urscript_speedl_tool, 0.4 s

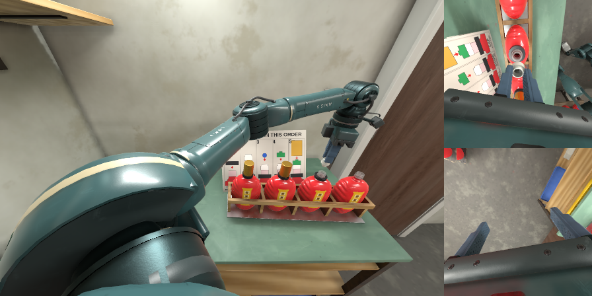R 455 243 -142, 0 100 0, -56 0 83, 110. L 364 299 411, -1 100 0, -34 -1 -94, 19. Base. Head 56 32. Camera 586, 0 54 84, 100 0 0

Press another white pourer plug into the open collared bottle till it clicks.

speedl(in_tool([0.000, 0.000, 0.000, 0.00, 0.00, 0.00]), a=5) # right
rq_move(0) # right
speedl(in_tool([0.009, -0.002, 0.022, 0.00, 0.00, 0.00]), a=5) # left
rq_move(225) # left
set_base([0.000, 0.000, 0.000])
set_head([0.00, 0.00])
